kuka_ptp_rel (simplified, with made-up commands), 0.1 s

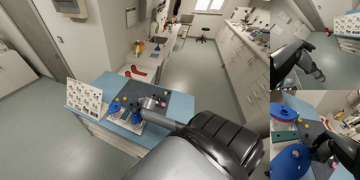R joints -19 41 -16 117 0 -61 57, 441 -361 167, -1 -1 -100, 91 -41 0, 31, tips 16 22 124, 26 70 125, 6 70 125, -13 41 59. L joints -24 71 65 127 90 -97 16, 371 482 600, 0 0 -100, -100 0 0, 96, tips 17 13 122, 29 -106 123, 6 -107 125, -18 -107 121. Torso joints 928. Base. Head -38 45. Camera 114 -50 826, 56 -44 -71, -62 -79 0

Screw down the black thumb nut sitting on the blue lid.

R: PTP_REL {A1 0.48, A2 7.81, A3 -1.29, A4 -0.44, A5 10.06, A6 7.84, A7 -9.03}
R: GRIP(32.0)
R: SET_ring({ring_x 0.1, ring_y 0.4, ring_z 2.0})
L: PTP_REL {A1 0.02, A2 0.10, A3 -0.11, A4 -0.07, A5 -0.02, A6 0.07, A7 0.03}
